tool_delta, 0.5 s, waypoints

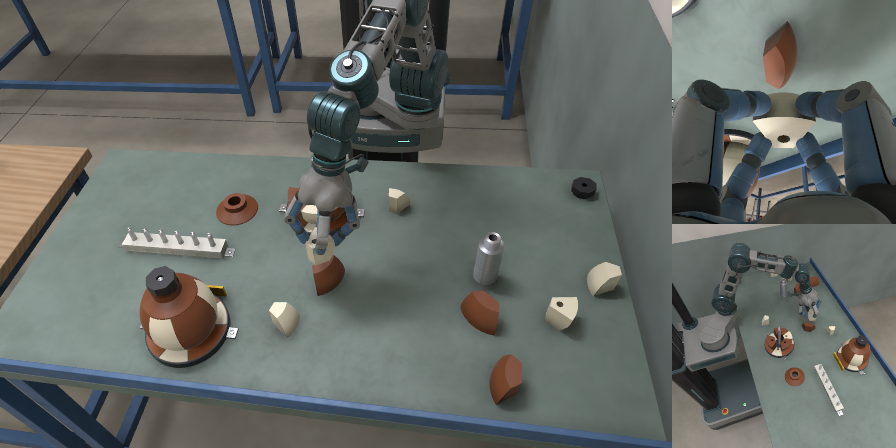R -97 782 670, -18 96 -20, 2 -20 -98, 41, tips 0 -30 156, 28 0 157, 0 31 157, -31 0 157. Base. Camera 1785, -6 74 67, 100 9 0

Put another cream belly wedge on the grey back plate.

R545328448509493536485t500509497i484501493m498481492r517501492 B500500500
